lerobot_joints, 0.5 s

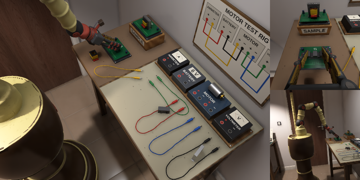R joints -17 15 57 89 -139 29 -18, 666 104 906, 70 -12 -71, -17 -99 1, 54. Torso joints 304. Camera 120 -702 1851, 37 43 -83, 75 -66 -1
{"j1.pos": -17.1, "j2.pos": 15.1, "j3.pos": 56.5, "j4.pos": 89.2, "j5.pos": -139.0, "j6.pos": 29.1, "j7.pos": -17.9, "grip.pos": 41, "t1.pos": 304.1}

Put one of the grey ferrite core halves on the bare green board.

{"j1.pos": -17.0, "j2.pos": 15.5, "j3.pos": 56.9, "j4.pos": 88.7, "j5.pos": -139.4, "j6.pos": 29.3, "j7.pos": -17.4, "grip.pos": 32, "t1.pos": 304.1}
